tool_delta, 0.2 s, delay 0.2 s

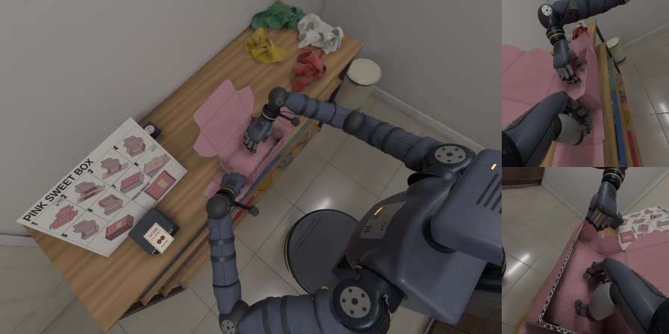R 4 872 437, -2 100 0, -70 -1 -71, 44, tips 15 23 123, 21 85 125, 4 80 125, -12 85 122, -27 87 109. L -77 856 241, 1 100 6, -26 6 -96, 0, tips 15 -44 122, 20 -54 125, 4 -54 124, -13 -58 121, -28 -60 110. Base. Camera 1749, -4 93 36, 100 4 0

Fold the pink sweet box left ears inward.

R500495516502501500511t500488501i500497500m500503500r500500500l500500500 L505442502494500502506t500508503i501497500m499495501r500499500l500500500 B500500500
